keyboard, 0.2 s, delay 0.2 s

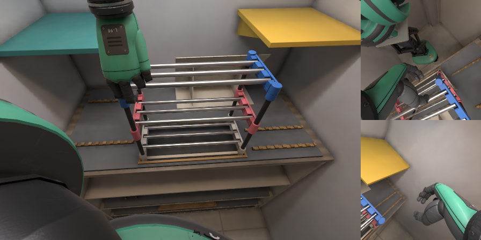R 298 51 309, 9 100 3, 94 -10 32, 27, tips 15 26 124, 23 67 125, 6 68 125, -10 40 66, -21 39 60. L -110 207 297, -3 83 56, -8 -56 82, 45, tips 15 -17 124, 24 -77 125, 7 -77 126, -9 -40 66, -21 -39 60. Base. Head 26 49. Camera 624, 0 75 66, 100 0 0

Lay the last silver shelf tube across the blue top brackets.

esc
